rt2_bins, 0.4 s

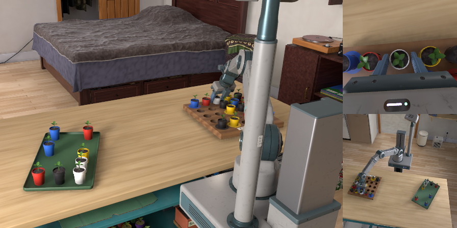R 771 -325 48, 49 -1 -87, -4 -100 -1, 52. Base. Camera -780 771 779, 81 -44 -40, -46 -89 3

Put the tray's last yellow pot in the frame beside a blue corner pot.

0 128 131 176 128 128 128 134 128 128 128
